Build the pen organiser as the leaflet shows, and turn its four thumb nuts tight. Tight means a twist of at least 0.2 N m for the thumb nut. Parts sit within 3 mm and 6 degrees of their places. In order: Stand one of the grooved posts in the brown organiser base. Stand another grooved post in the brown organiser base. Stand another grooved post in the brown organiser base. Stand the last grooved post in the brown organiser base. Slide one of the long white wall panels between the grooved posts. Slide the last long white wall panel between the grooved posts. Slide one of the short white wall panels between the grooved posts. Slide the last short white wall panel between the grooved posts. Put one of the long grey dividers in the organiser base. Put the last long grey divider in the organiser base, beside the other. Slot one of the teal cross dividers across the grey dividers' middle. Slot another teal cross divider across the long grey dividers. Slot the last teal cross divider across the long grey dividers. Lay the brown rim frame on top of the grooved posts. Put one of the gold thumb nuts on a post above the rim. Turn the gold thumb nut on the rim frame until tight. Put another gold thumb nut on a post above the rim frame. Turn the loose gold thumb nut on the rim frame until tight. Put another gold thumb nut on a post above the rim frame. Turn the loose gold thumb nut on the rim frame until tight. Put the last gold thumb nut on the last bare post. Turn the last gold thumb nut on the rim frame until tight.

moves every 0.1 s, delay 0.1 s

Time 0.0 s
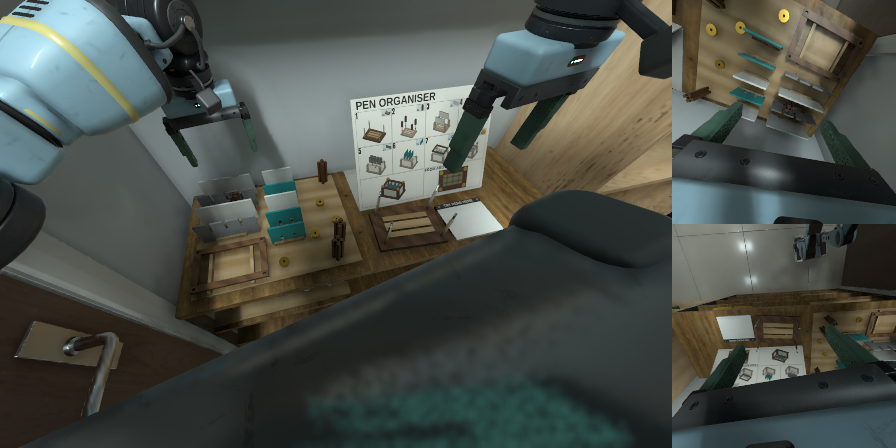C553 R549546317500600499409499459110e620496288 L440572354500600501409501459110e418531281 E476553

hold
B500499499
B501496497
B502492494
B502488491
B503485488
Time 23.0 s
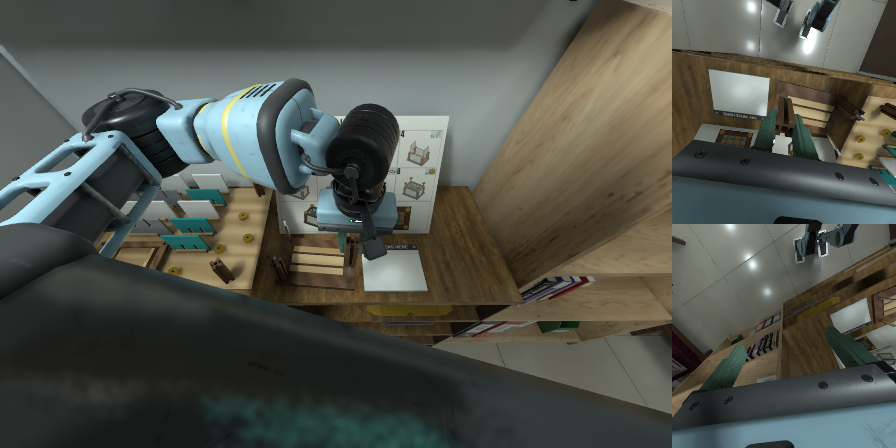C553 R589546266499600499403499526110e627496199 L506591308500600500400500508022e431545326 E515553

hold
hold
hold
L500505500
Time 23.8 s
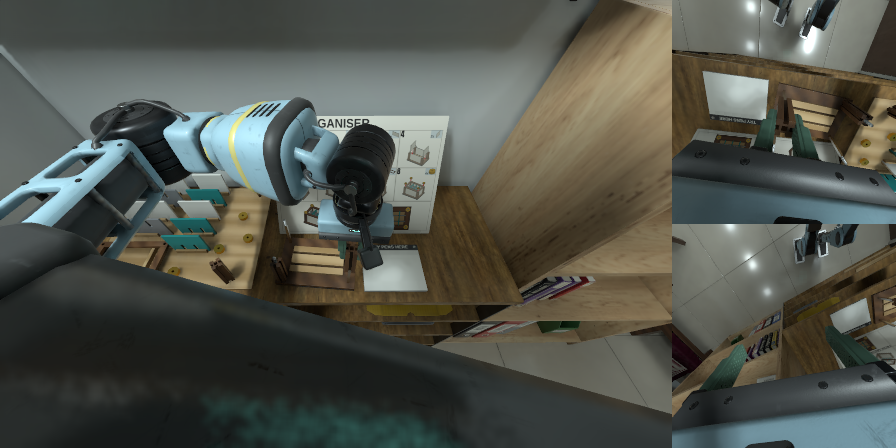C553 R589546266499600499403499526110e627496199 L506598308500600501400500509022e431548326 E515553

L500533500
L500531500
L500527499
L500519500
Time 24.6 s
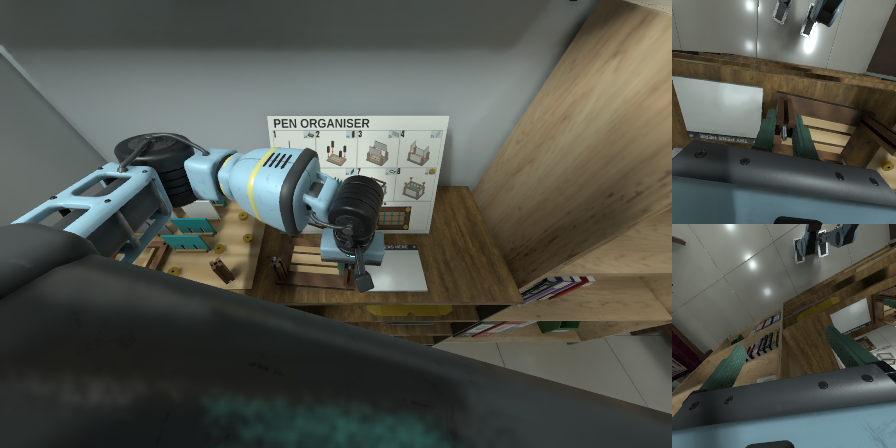C553 R589546266499600499403499526110e627496199 L506616309500600500400500509022e430558325 E515553

L500500500500500500513
hold
hold
hold
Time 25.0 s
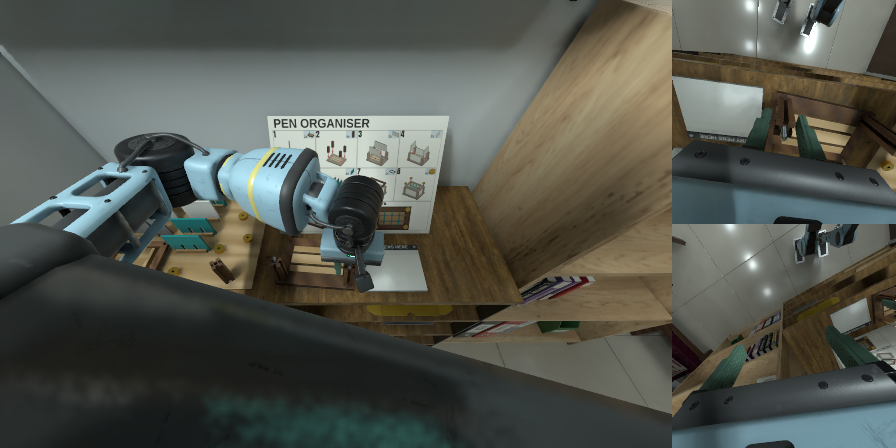C553 R589546266499600499403499526110e627496199 L506616309500600501400500509035e430558325 E515553

L500496500
L500490500
L498479500
L495466500
L484464501500496500511
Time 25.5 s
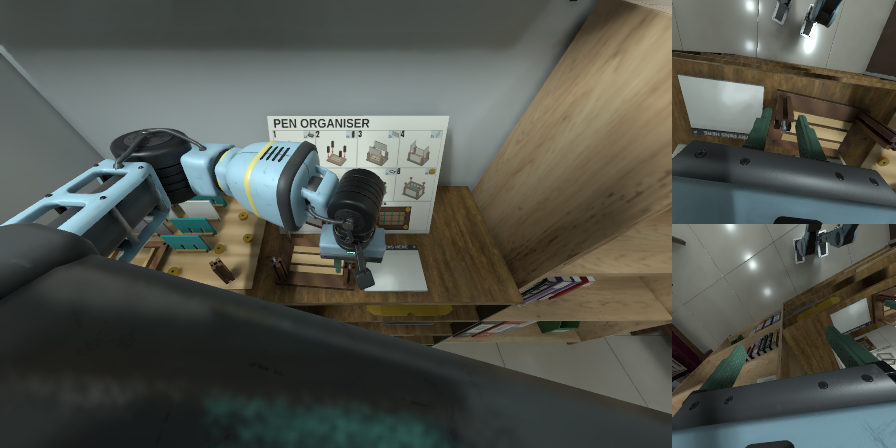C553 R589546266499600499403499526110e627496199 L505611308500600501400500509035e430556325 E515553

L466474502500490500500
L452484502499486500500
L447490502499485500500
L447494502500485501500e445492483
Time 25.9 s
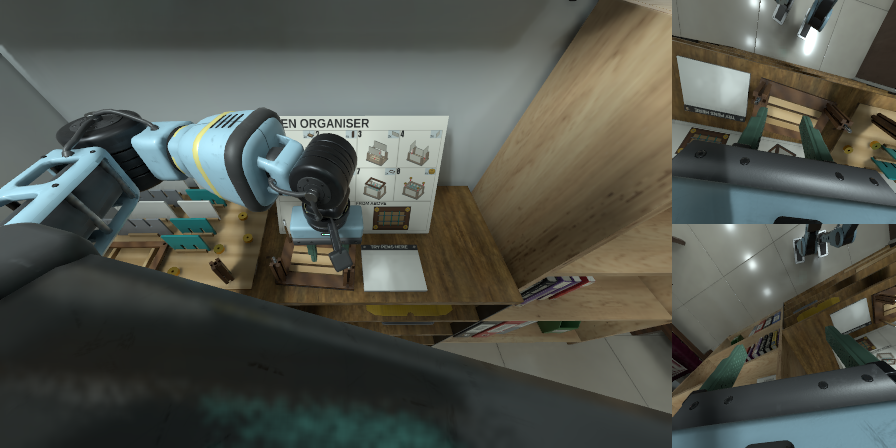C553 R589546266499600499403499526110e627496199 L492599309501600500400501496046e416550324 E515553

L447497502500485501500e444492477
L447500502500485500500e444495471
L446504502499485500500
L446506501499485501500
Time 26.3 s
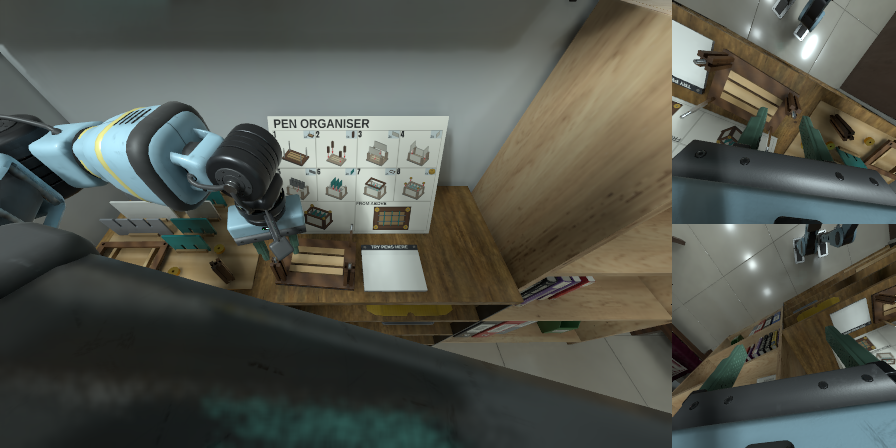C553 R589546266499600499403499526110e627496199 L468597310501600501404501473046e391547314 E515553

L448508502500485501500
L450510502500486501500
L452510502500487501500
L462508501500489500500
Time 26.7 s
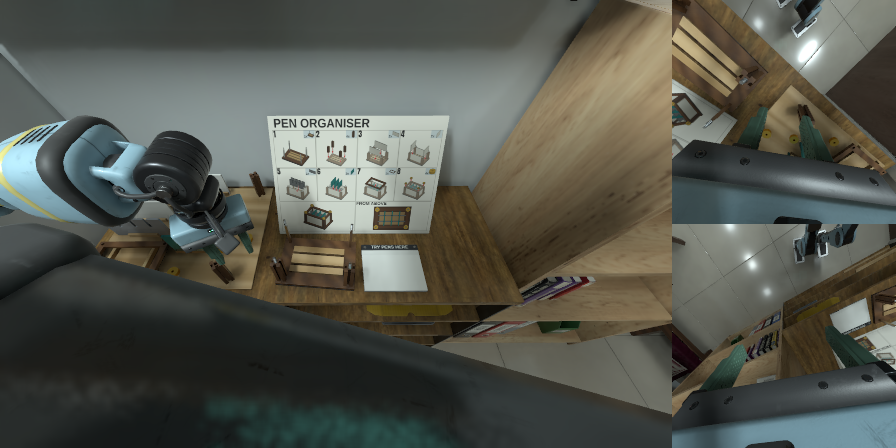C553 R589545266499600499403499526110e627496199 L445601311500600500412500452046e370546294 E515553

L475506500500492500500
L486503501
L495502501500499501500
hold
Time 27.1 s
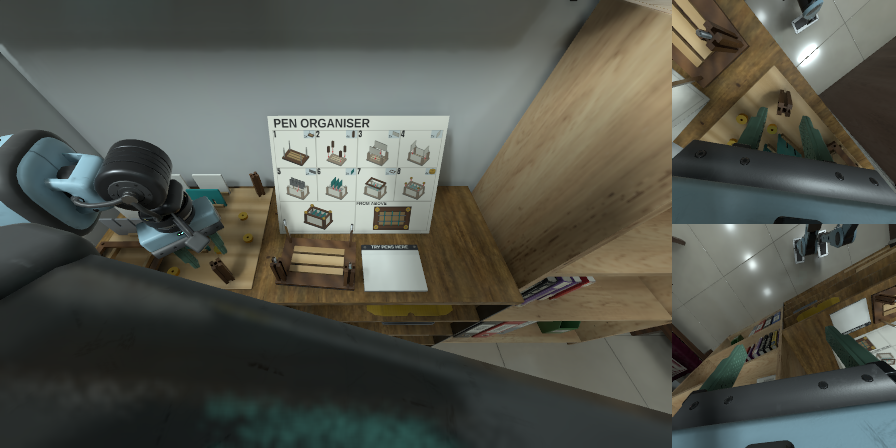C553 R589545266499600499403499526110e627496199 L433603311500600500419500442046e361544282 E515553

hold
hold
L500500500
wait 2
L500507500
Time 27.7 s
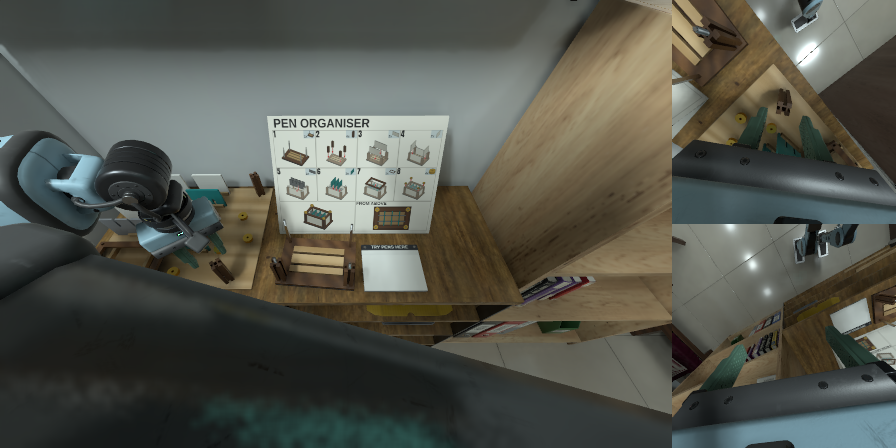C553 R589546266499600499403499526110e627496199 L432603311500600500419500442046e361544282 E515553

L500515500
L500522500
L500527500
L500523500
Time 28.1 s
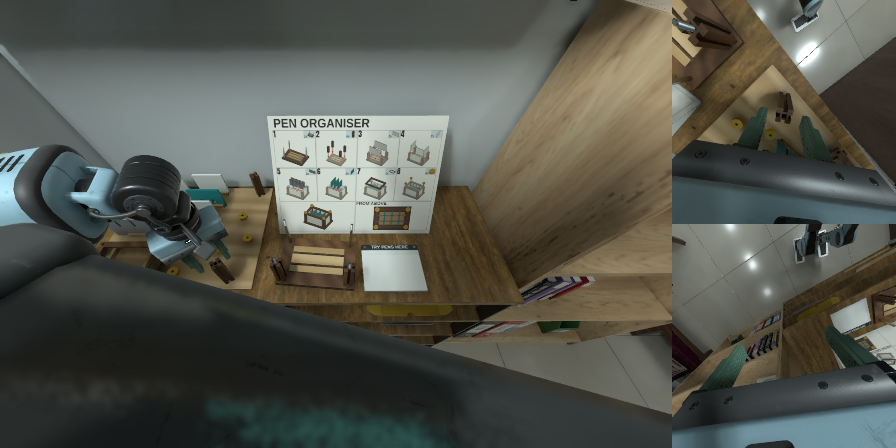C553 R589546266499600499403499526110e627496199 L432611311500600500419500442046e362546282 E515553

L500515499
L500507499
L500502500
hold
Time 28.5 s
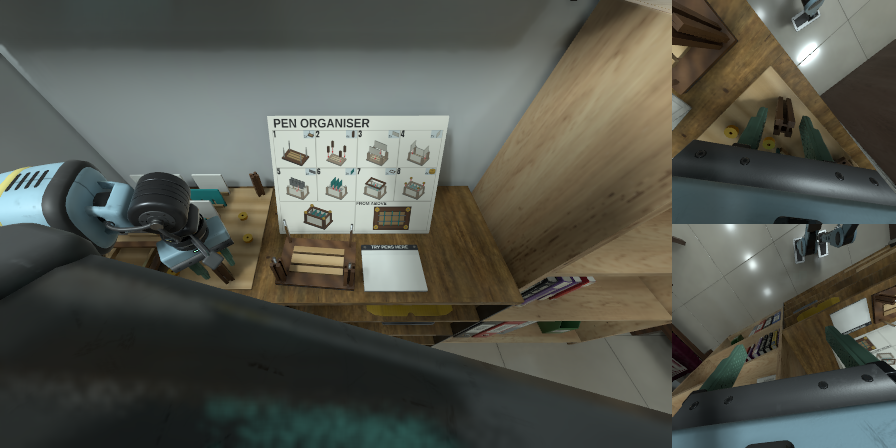C553 R589545266499600499403499526110e627496199 L432617311500600500419500442046e362548283 E515553

L500500500500499500460
L500500500500499500460
L500500500500500500460
L500500500500500500471
hold
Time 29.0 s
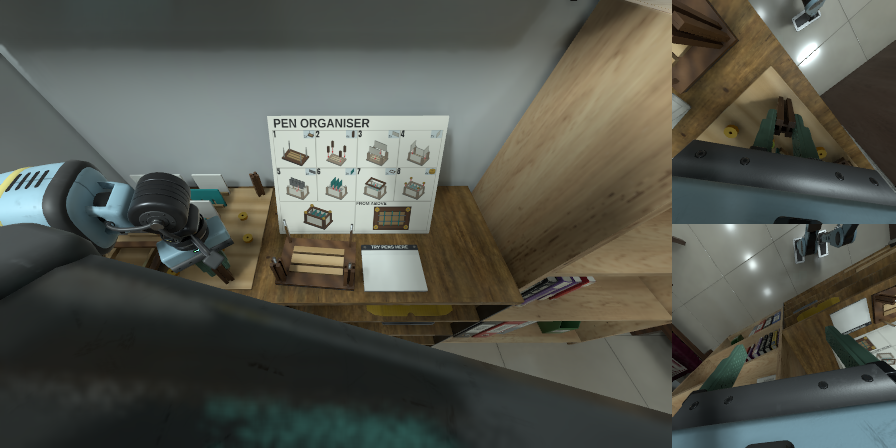C553 R589546266499600499403499526110e627496199 L432617311500600500419500441022e362548283 E515553

hold
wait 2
L500495500
L500487500
L500476501
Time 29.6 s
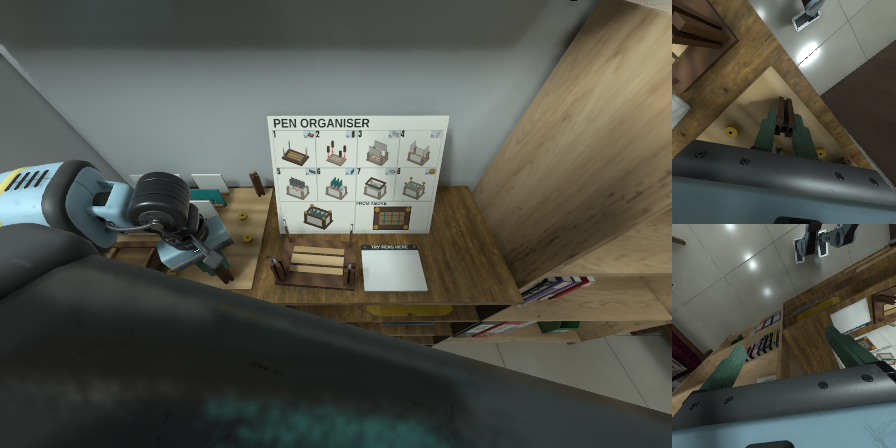C553 R589546266499600499403499526110e627496199 L432616311500600500419500441022e362547283 E515553

L500466500
L500458500
L501455502500501500500
L507460506499504500500e507489512
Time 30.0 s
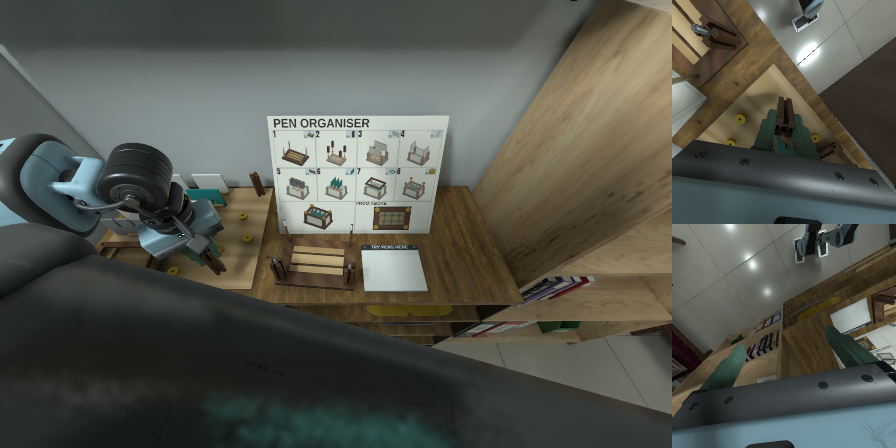C553 R589546266499600499403499526110e627496199 L432602311500600501419500441022e361544282 E515553

L515470510499508500500
L522483516500512500500
L526494519500515500500
L528498520500516500500
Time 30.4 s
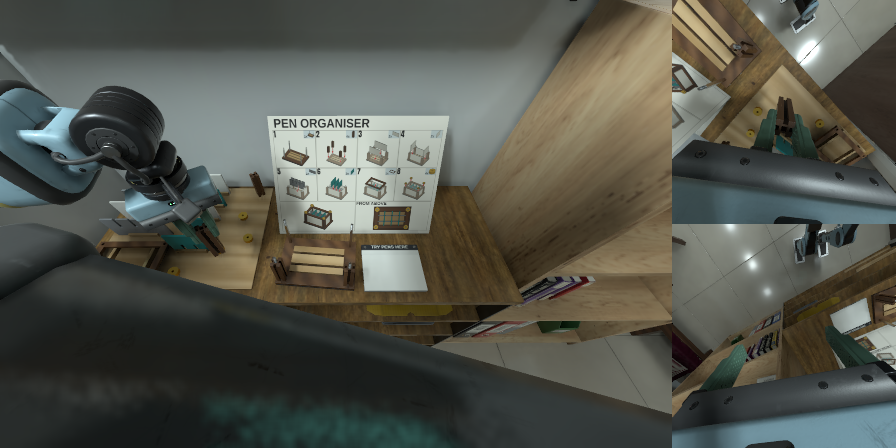C553 R589546266499600499403499526110e627496199 L438588315500600500413500451022e366541290 E515553

L529500520500517500500
L529500520501517499500
L529500521501517499500
L529500521500517500500
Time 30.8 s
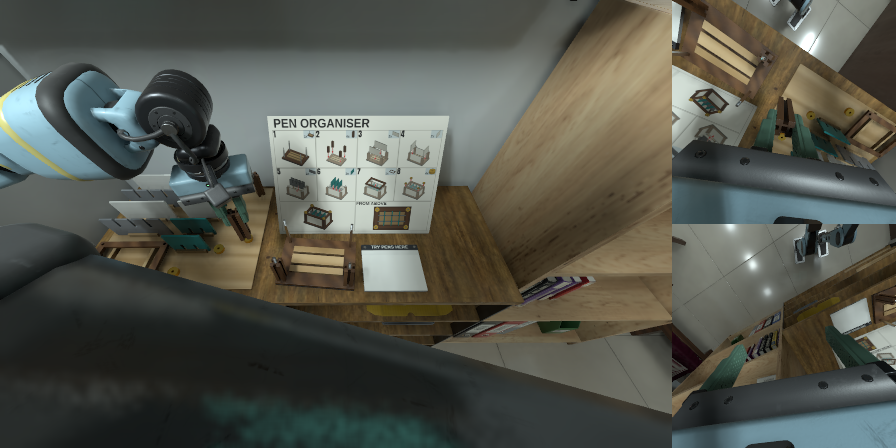C553 R589546266499600499403499526110e627496199 L451588324500600500403500474022e377542303 E515553

L528500520500516500500
L526500518501515500500
L523500516501513500500
L516501511500509499500
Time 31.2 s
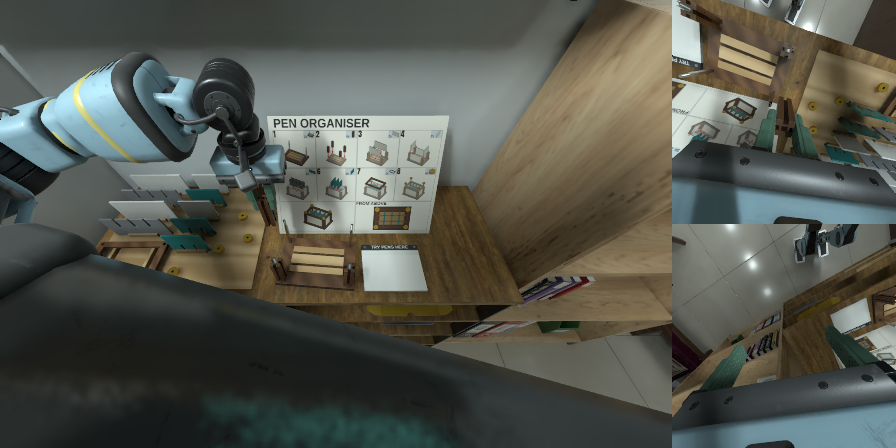C553 R589546266499600499403499526110e627496199 L463588333500600500400500499022e389543313 E515553

L508502506500505499500
L503502503
hold
L500501500
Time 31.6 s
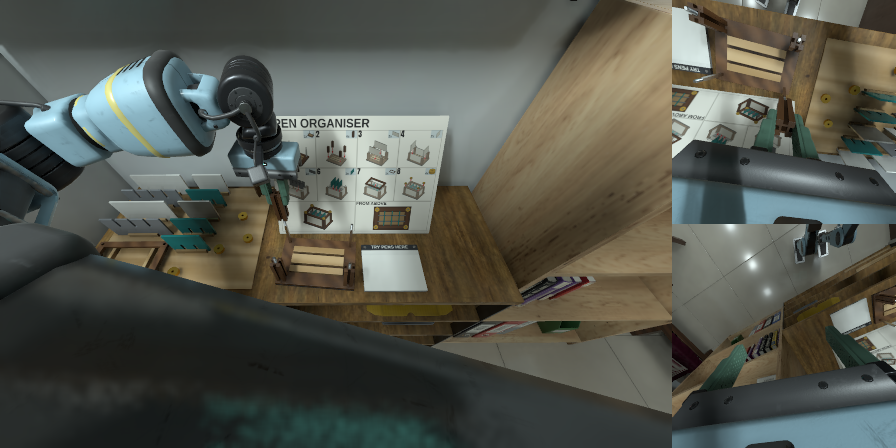C553 R589546266499600499403499526110e627496199 L468588336501600500400500508022e394544316 E515553

hold
hold
hold
L499503499e499497499
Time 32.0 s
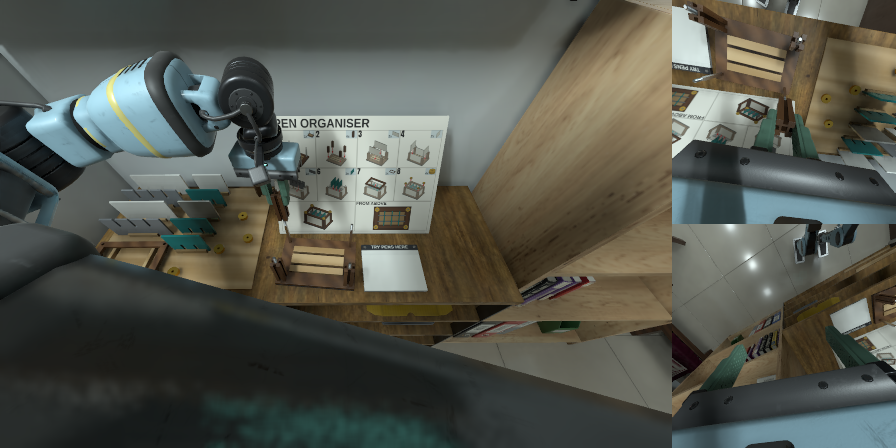C553 R589546266499600499403499526110e627496199 L468588337501600500400501508022e394544316 E515553

L499507499
L499507500
L499506500
hold
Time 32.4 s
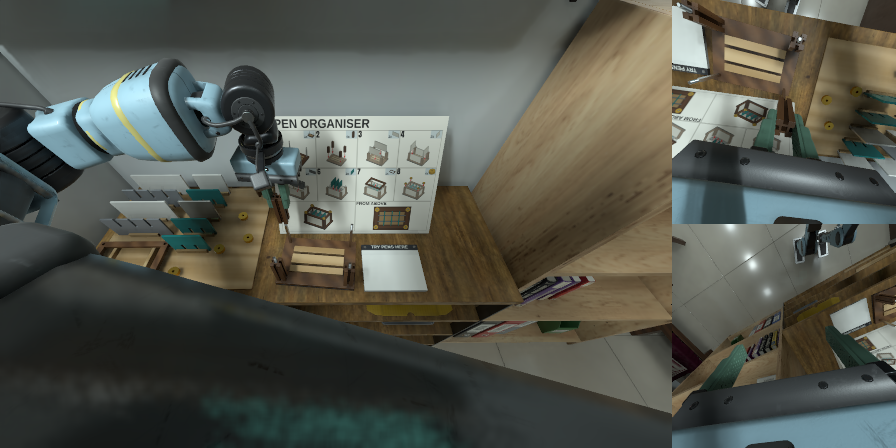C553 R589546266499600499403499526110e627496200 L468591337501600500400501508022e394544316 E515553

L500501500
hold
hold
L500505500
L500511500
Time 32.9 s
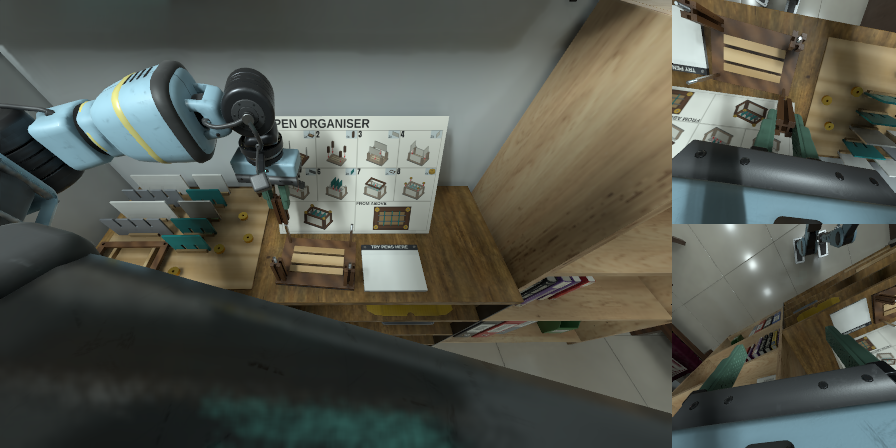C553 R589546266499600499403499526110e627496200 L468592337501600500400501508022e393545315 E515553

L500518500
L500524500
L500530500
L500533499
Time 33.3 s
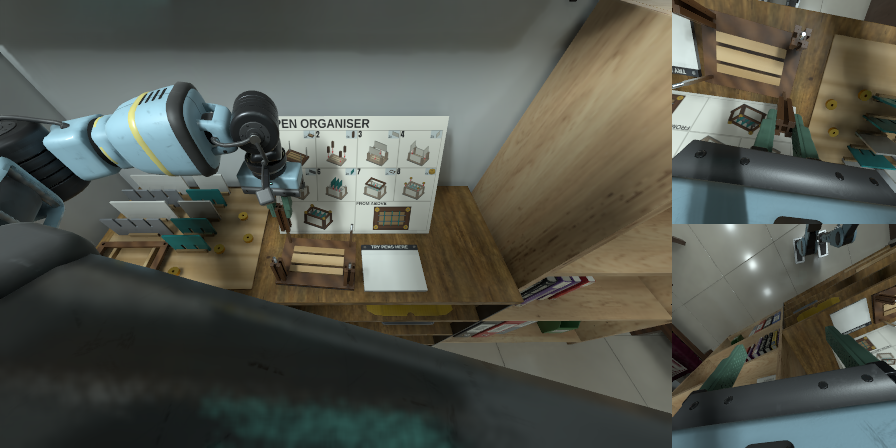C553 R589546266499600499403499526110e627496200 L468601337501600500400501508022e393548315 E515553

L500531500
L500527500
L500519500
L500511499500500500513
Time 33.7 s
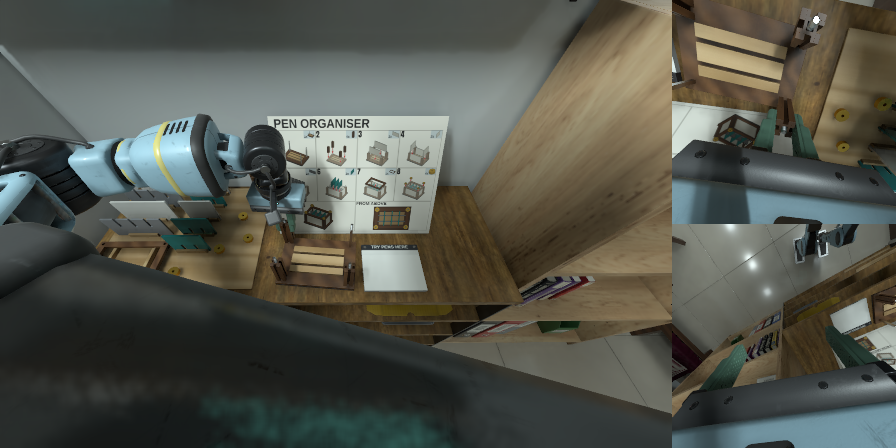C553 R589546266499600499403499526110e627496200 L468614337500600500400500508022e394554314 E515553

L500505500
hold
L500500500
L500499500
L500494500
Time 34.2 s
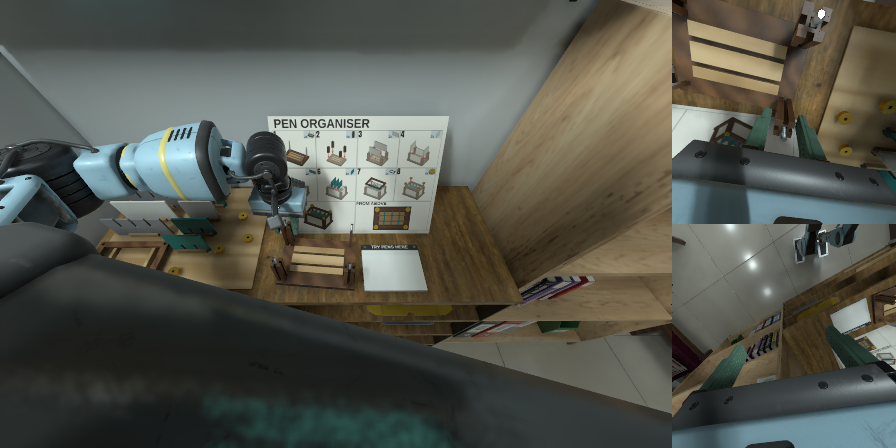C553 R589546266499600499403499526110e627496200 L468616337500600500400500508035e394555314 E515553

L499487500
L498475501
L495465503501500500511
L483467511502497500500
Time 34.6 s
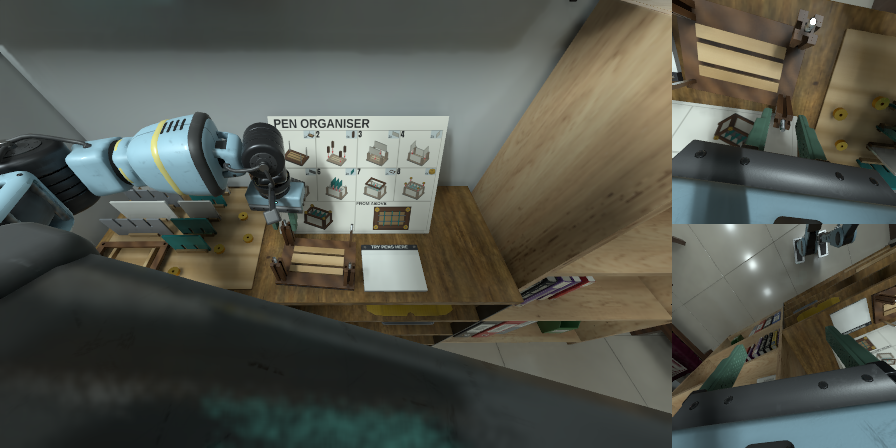C553 R589546266499600499403499526110e627496200 L467610337500600500400500508035e393553314 E515553

L470475519503494500500e479484489
L462484526505493501500e476487485
L461491530506493501500
L466497536505492501500
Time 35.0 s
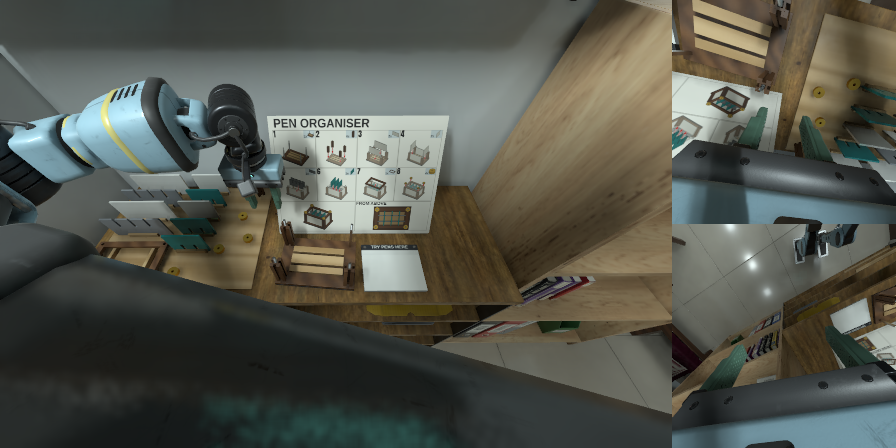C553 R589546266499600499403499526110e627496199 L456598344500600506400500501046e385546310 E515553

L472504542505492501500
L480508547506492500500
L486511547506493500500
L489511545505494501500
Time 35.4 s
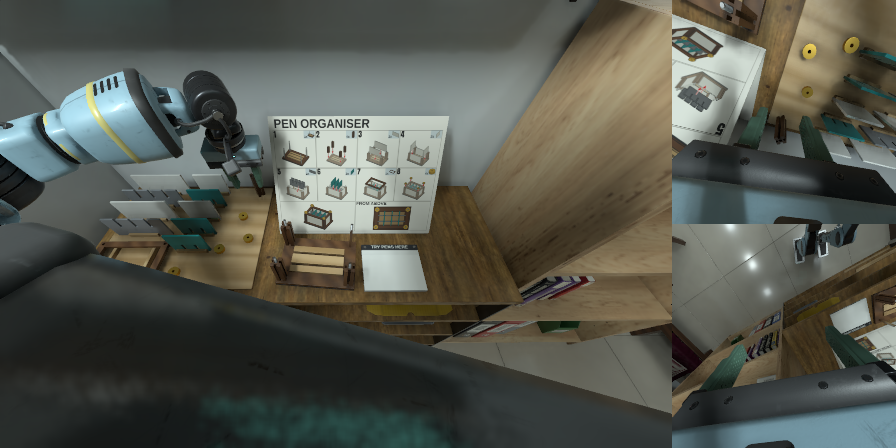C553 R589546266499600499403499526110e627496200 L443599362498599513401500489046e383547308 E515553

L491510540505494501500
L494507529504495501500
L497505517503497500500
L499503508
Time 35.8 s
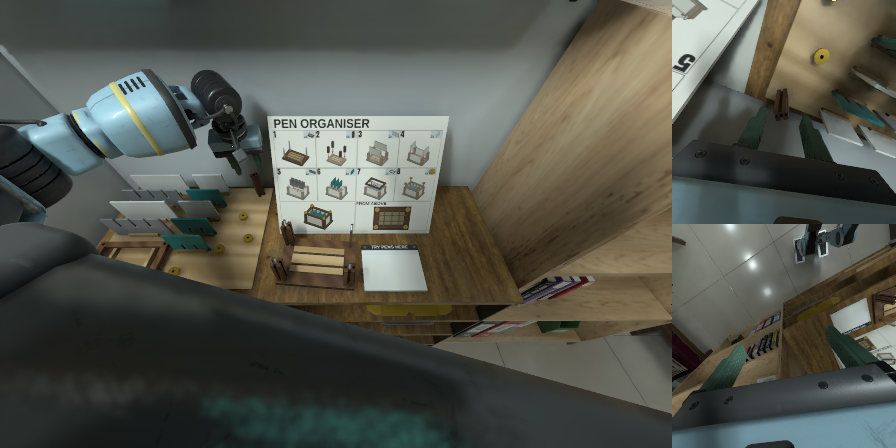C553 R589546266499600499403499526110e627496199 L438603379496598519402500480046e388549312 E515553

hold
hold
hold
hold
L501507501
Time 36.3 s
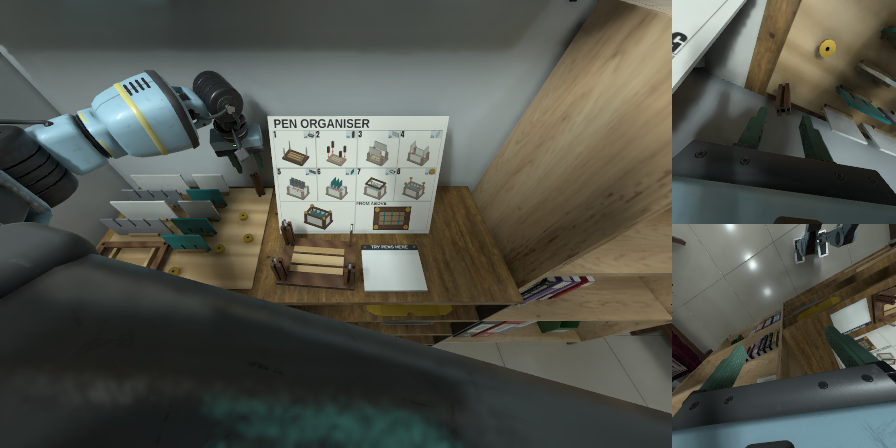C553 R589546266499600499403499526110e627496200 L438604381496598520402500479046e389549312 E515553

L500514503500501500500
L499522505
L499526506
L500523505
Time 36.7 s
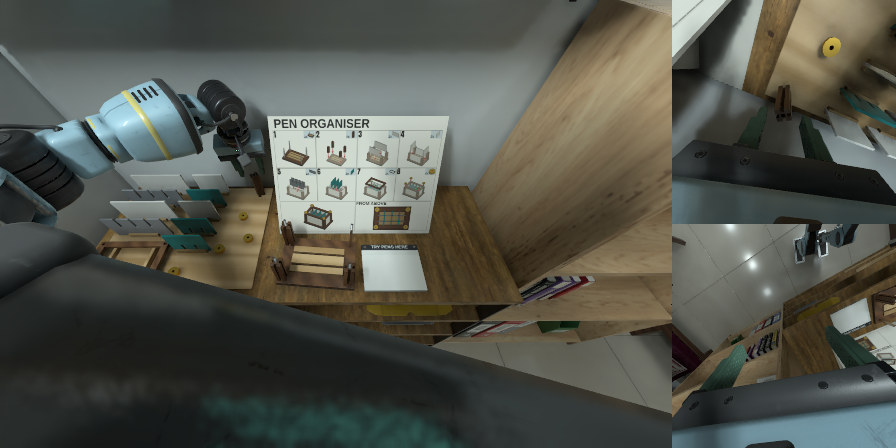C553 R589546266499600499403499526110e627496200 L438609382496598520402500480046e390551313 E515553

L500514503
L500507501
hold
hold
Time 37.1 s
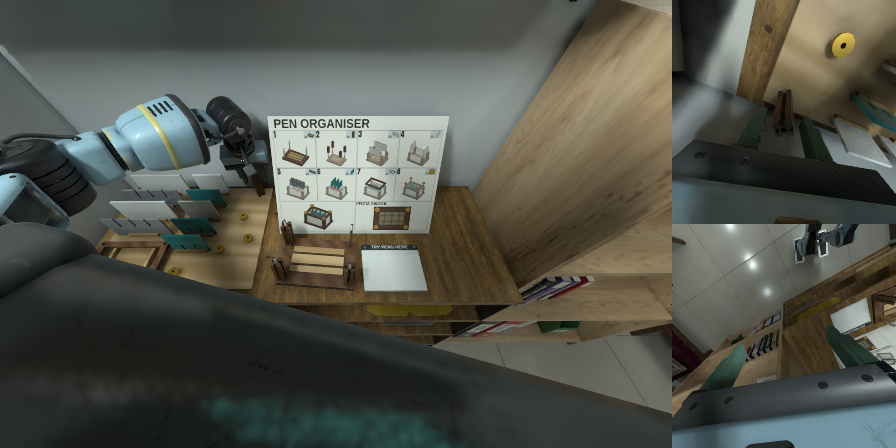C553 R589546266499600499403499526110e627496200 L438617384496598520402500480046e392554313 E515553

L500500500500500500460
L500500500500500500460
L500500500500500500460
L500499500500500500470
hold
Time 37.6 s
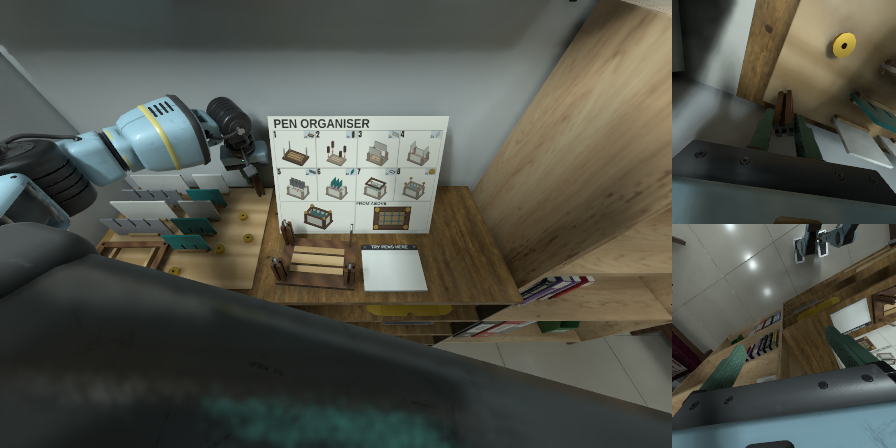C553 R589546266499600499403499526110e627496200 L438617384496598520402500480028e392554313 E515553

hold
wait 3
L500500500500500500513
hold
hold
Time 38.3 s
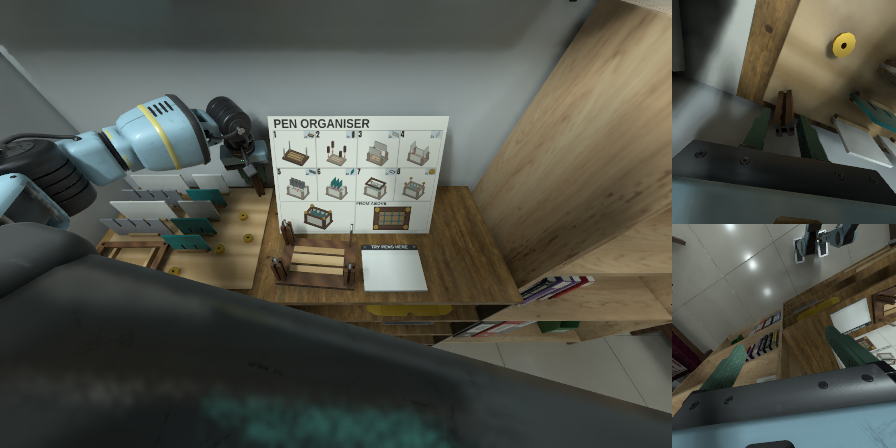C553 R589546266499600499403499526110e627496200 L438616384496598520402500480041e392554313 E515553

hold
L500497500500500500505
L500491498
L501483496e496489500
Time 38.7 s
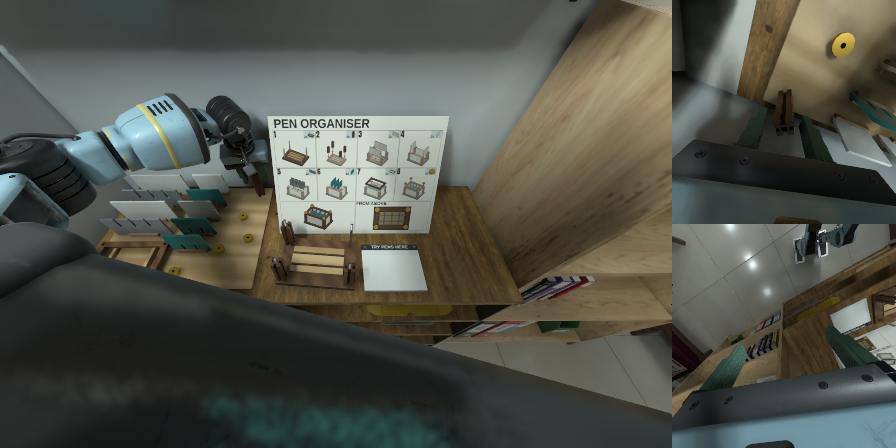C553 R589546266499600499403499526110e627496200 L438615384496598520402500480046e392554313 E515553

L501474495
L500473495
L501479496
L501489497
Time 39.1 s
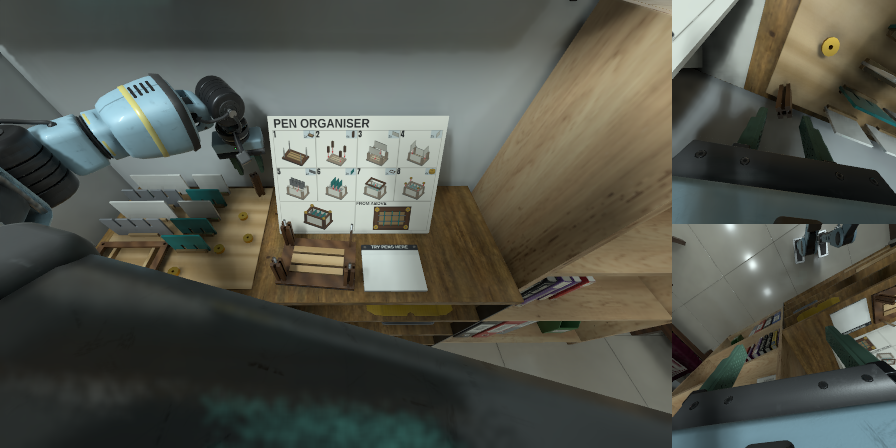C553 R589546266499600499403499526110e627496200 L438605382496598521402500480046e390549313 E515553

hold
hold
hold
L500501500
hold
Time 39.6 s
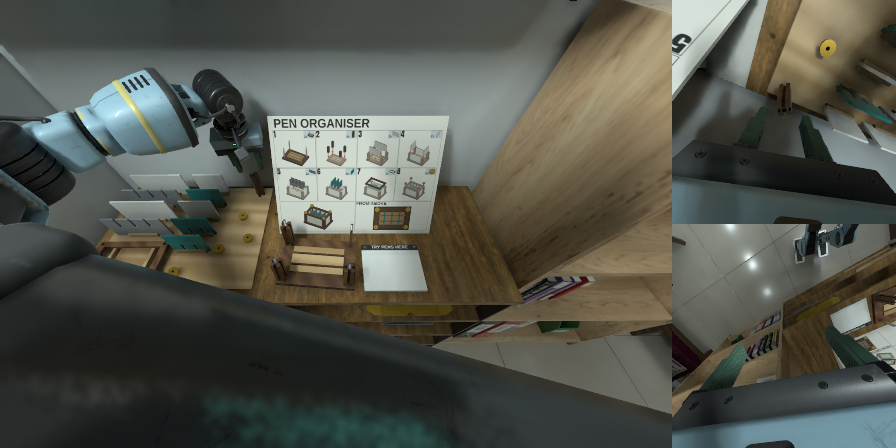C553 R589546266499600499403499526110e627496199 L439603381496598520402500480046e389548312 E515553

hold
hold
L499507501
L499514503500501500500
L499523505
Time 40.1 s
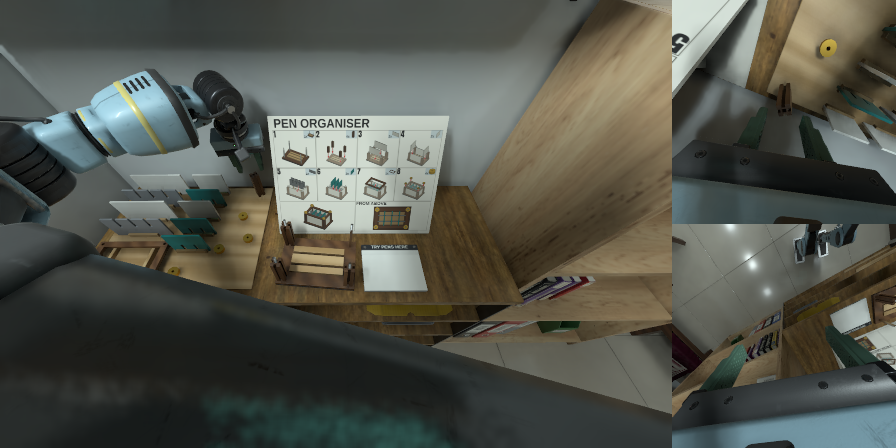C553 R589546266499600499403499526110e627496199 L438604381496598520402500480046e389548313 E515553

L499527505
L499524504
L499515503
L499507502
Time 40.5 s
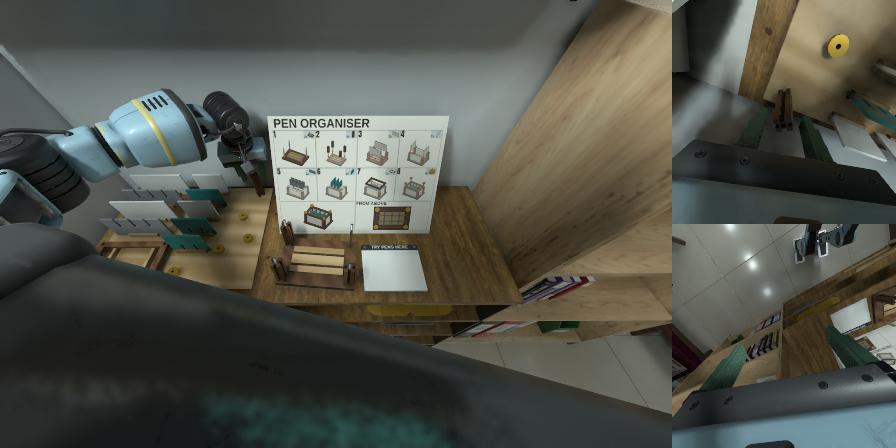C553 R589546266499600499403499526110e627496199 L438615383496598520402500481046e391552313 E515553

L500502500
hold
L500500500500500500460
L500500500500500500460
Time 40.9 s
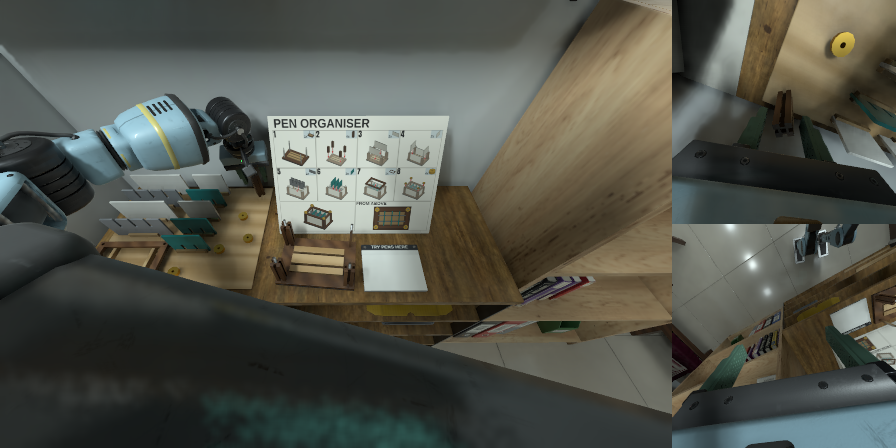C553 R589546266499600499403499526110e627496199 L438616384496598520402500481046e392553313 E515553

L500500500500500500460
hold
hold
hold
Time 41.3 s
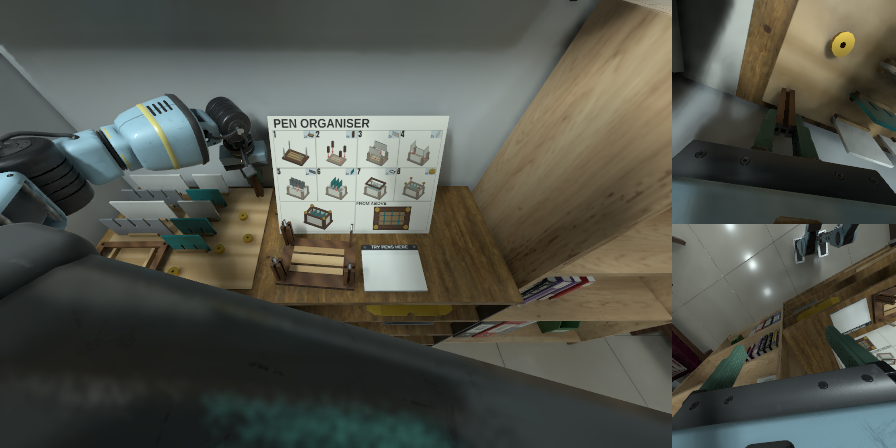C553 R589546266499600499403499526110e627496199 L438616384496598520402500481022e392553313 E515553

L500494500
L500486500
L500474500
L500463500
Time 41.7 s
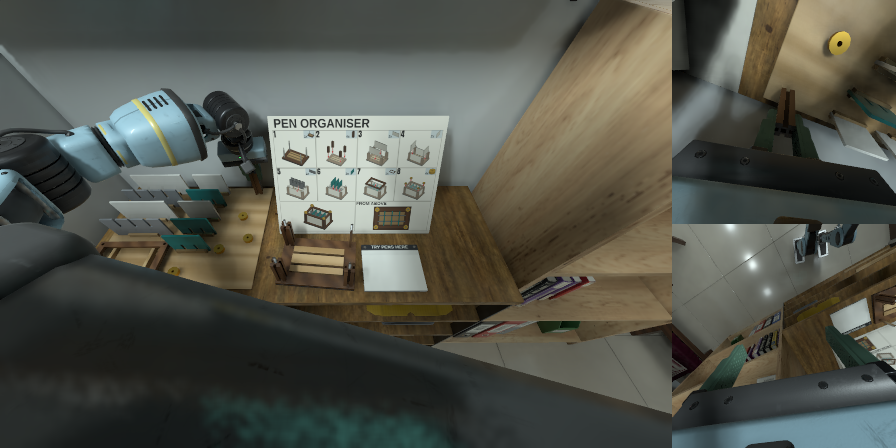C553 R589546266499600499403499526110e627496199 L438612384496598520402500481022e391552313 E515553

L500455500
L503453498
L511459488500501500500
L519467477500503500500
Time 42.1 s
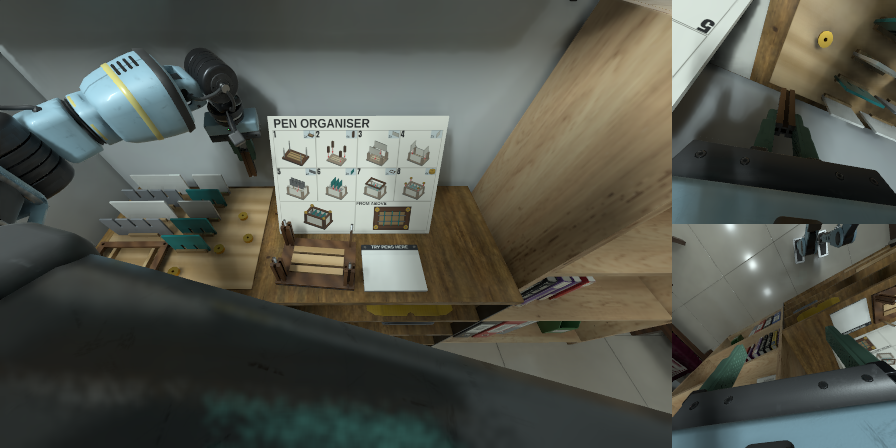C553 R589546266499600499403499526110e627496199 L439593383496598521402500481022e390545313 E515553

L525478468500504500500
L530487463499504500500
L534492463499504500500
L537495466500505500500e509495506
